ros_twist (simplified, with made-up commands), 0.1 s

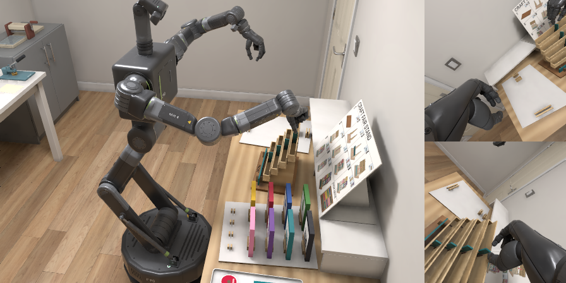R 625 5 253, 24 9 -97, 6 99 11, 6, tips 15 31 124, 16 62 126, 6 43 74, -10 40 66, -21 39 59. L 370 431 360, 0 0 -100, -100 0 0, 16, tips 15 -31 124, 24 -62 126, 6 -63 125, -10 -40 66, -21 -39 60. Base. Camera 661 -1388 1128, -22 79 -57, 96 26 -1

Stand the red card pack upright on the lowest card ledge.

right_twist: {linear: {x: 0.001, y: 0.000, z: 0.021}, angular: {x: 0.00, y: 0.00, z: 0.00}}
right_gripper: {position: 0.006}
right_thumb: {thumb_x: 0.000, thumb_y: 0.000, thumb_z: 0.000}
right_index: {index_x: 0.000, index_y: 0.000, index_z: 0.000}
right_middle: {middle_x: 0.000, middle_y: 0.000, middle_z: 0.000}
right_ring: {ring_x: 0.000, ring_y: 0.000, ring_z: 0.000}
right_little: {little_x: 0.000, little_y: 0.000, little_z: 0.000}
left_twist: {linear: {x: 0.000, y: 0.000, z: 0.000}, angular: {x: 0.00, y: 0.00, z: 0.00}}
left_gripper: {position: 0.016}
left_thumb: {thumb_x: 0.000, thumb_y: 0.000, thumb_z: 0.000}
left_index: {index_x: 0.000, index_y: 0.000, index_z: 0.000}
left_middle: {middle_x: 0.000, middle_y: 0.000, middle_z: 0.000}
left_ring: {ring_x: 0.000, ring_y: 0.000, ring_z: 0.000}
left_little: {little_x: 0.000, little_y: 0.000, little_z: 0.000}
cmd_vel: {linear: {x: 0.000, y: 0.000}, angular: {z: 0.00}}
